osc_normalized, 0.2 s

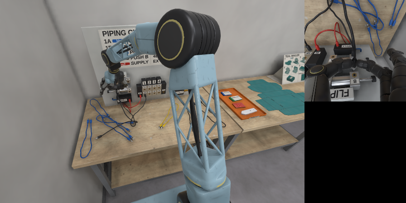R 803 215 244, 35 8 -93, 7 99 11, 6, tips 0 -18 158, 30 94 176, 0 12 161, -30 94 176. Base. Head -16 40. Camera 22 180 750, 74 -21 -64, -28 -96 0

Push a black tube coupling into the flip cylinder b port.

[0.068, -0.006, -0.018, -0.001, 0.002, -0.005, 1.00, 0.000, -0.007, 0.011, 0.000, 0.000, 0.000, 0.000, 0.020, 0.021, 0.000, 0.000, 0.000, 0.000, 0.000, 0.000, 0.000, 0.000]
